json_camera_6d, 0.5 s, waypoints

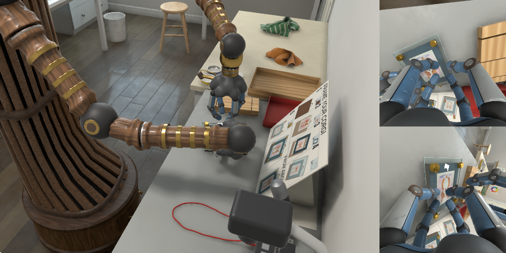R 138 48 1165, -1 5 100, 70 -71 4, 28, tips 0 -23 178, 24 0 179, 0 24 179, -24 -1 179. L 136 -46 1231, -2 77 63, -36 -59 72, 32, tips 0 26 179, 25 0 179, 0 -26 179, -26 0 179. Base. Camera 822, 2 -77 -63
{"right": {"position": [0.138, 0.048, 1.165], "rotation": [-0.710, -0.704, 0.026, 0.704, -0.709, 0.040], "gripper": 0.028, "thumb": [0.000, -0.023, 0.178], "index": [0.024, 0.000, 0.179], "middle": [0.000, 0.024, 0.179], "ring": [-0.024, -0.001, 0.179]}, "left": {"position": [0.136, -0.046, 1.231], "rotation": [-0.932, 0.218, -0.289, -0.362, -0.594, 0.719], "gripper": 0.032, "thumb": [0.000, 0.026, 0.179], "index": [0.025, 0.000, 0.179], "middle": [0.000, -0.026, 0.179], "ring": [-0.026, 0.000, 0.179]}, "base": [0.000, 0.000, 0.000]}

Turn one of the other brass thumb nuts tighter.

{"right": {"position": [0.136, 0.055, 1.172], "rotation": [-0.702, -0.712, 0.020, 0.712, -0.701, 0.047], "gripper": 0.037, "thumb": [0.000, -0.032, 0.182], "index": [0.024, 0.000, 0.179], "middle": [0.000, 0.024, 0.179], "ring": [-0.043, -0.011, 0.185]}, "left": {"position": [0.166, -0.046, 1.230], "rotation": [-0.179, 0.618, -0.765, -0.984, -0.123, 0.131], "gripper": 0.032, "thumb": [0.000, 0.026, 0.179], "index": [0.026, 0.000, 0.179], "middle": [0.000, -0.026, 0.179], "ring": [-0.026, 0.000, 0.179]}, "base": [0.000, 0.000, 0.000]}
